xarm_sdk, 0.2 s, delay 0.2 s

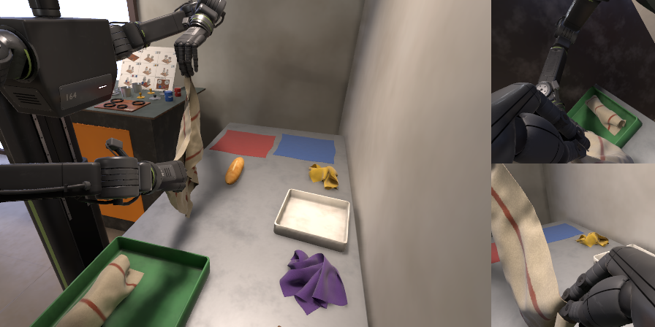R 439 -142 1035, -43 60 -68, 75 65 10, 0, tips 12 38 105, 19 42 106, 2 40 106, -11 39 102, -23 40 92. L 398 63 1244, -3 -14 -99, 18 97 -14, 0, tips 11 -37 104, 18 -39 105, 3 -41 107, -10 -39 102, -24 -40 92. Base. Camera 755 -643 1383, -22 85 -48, 97 26 3
right.set_servo_cartesian([439.5, -141.7, 1035.0, 171.6, -46.8, 137.3])
right.set_gripper_position(0)
right.move_thumb(12.0, 38.3, 104.5)
right.move_index(18.9, 42.3, 105.6)
right.move_middle(2.3, 40.1, 106.3)
right.move_ring(-10.6, 38.5, 102.4)
right.move_little(-23.0, 40.2, 91.9)
left.set_servo_cartesian([397.9, 63.2, 1244.0, -171.9, 0.0, 169.5])
left.set_gripper_position(0)
left.move_thumb(10.8, -37.3, 103.9)
left.move_index(17.8, -39.4, 104.6)
left.move_middle(3.0, -41.2, 107.1)
left.move_ring(-10.2, -38.7, 102.1)
left.move_little(-23.5, -39.6, 91.9)
base.move(0.0, 0.0, 0.0)

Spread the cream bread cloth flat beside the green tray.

right.set_servo_cartesian([488.0, -135.4, 1066.7, 169.2, -31.4, 143.9])
right.move_thumb(17.0, 67.6, 88.2)
right.move_index(15.0, 22.8, 96.4)
right.move_middle(4.0, 29.1, 100.5)
right.move_little(-23.0, 41.0, 91.9)
left.set_servo_cartesian([383.1, 87.5, 1208.7, -173.9, -0.2, 174.0])
left.set_gripper_position(3)
left.move_thumb(16.7, -64.7, 88.7)
left.move_index(15.3, -24.8, 96.6)
left.move_middle(5.0, -29.8, 100.4)
left.move_ring(-10.2, -38.5, 102.0)
base.move(0.0, -0.1, 0.0)
